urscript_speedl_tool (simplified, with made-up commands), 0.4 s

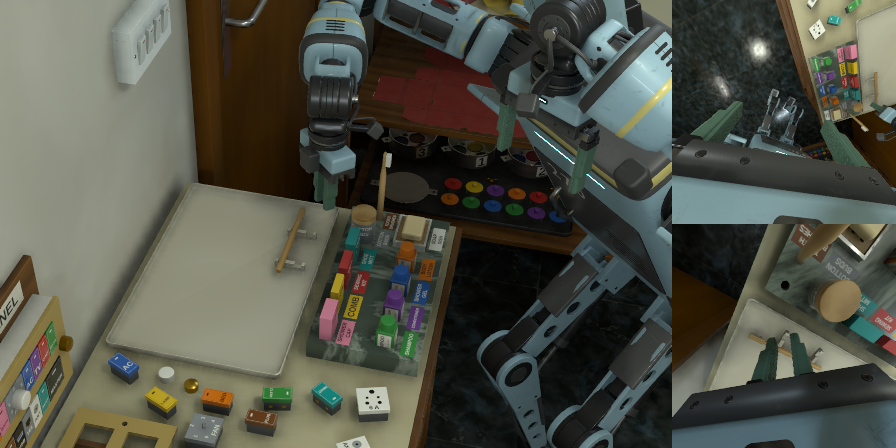R 13 1167 1453, -2 100 -3, 51 -2 -86, 19. L 291 822 1110, 0 100 0, -68 -1 73, 110. Base. Camera 1255, 2 64 76, 100 -3 0

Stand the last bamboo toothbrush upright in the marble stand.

right: speedl(in_tool([-0.103, -0.012, 0.030, -0.34, -1.06, -1.16]), a=5)
right: rq_move(211)
left: speedl(in_tool([0.000, 0.000, 0.000, 0.00, 0.00, 0.00]), a=5)
left: rq_move(0)
set_base([0.000, 0.000, 0.000])
